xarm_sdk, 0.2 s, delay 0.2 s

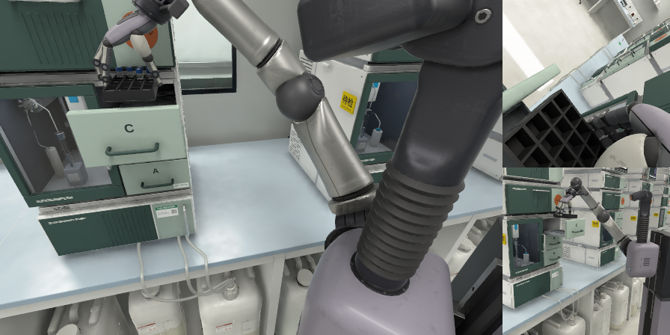R 521 -42 517, 5 -4 -100, 71 71 0, 75, tips 12 -4 105, 18 83 106, 3 83 106, -10 83 102. Camera 93 262 635, 42 -74 -53, -86 -51 2
arm.set_servo_cartesian([520.6, -42.1, 517.4, 179.8, 3.8, 134.9])
arm.set_gripper_position(790)
arm.move_thumb(12.4, -4.2, 105.0)
arm.move_index(17.6, 83.2, 105.8)
arm.move_middle(3.4, 83.4, 105.7)
arm.move_ring(-10.4, 83.4, 102.4)

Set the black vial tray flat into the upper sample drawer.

arm.set_servo_cartesian([531.2, -42.4, 491.2, 179.8, 3.8, 134.9])
arm.set_gripper_position(633)
arm.move_thumb(11.7, 17.8, 107.1)
arm.move_index(16.7, 69.7, 107.6)
arm.move_middle(3.4, 78.0, 106.0)
arm.move_ring(-10.2, 80.3, 102.7)
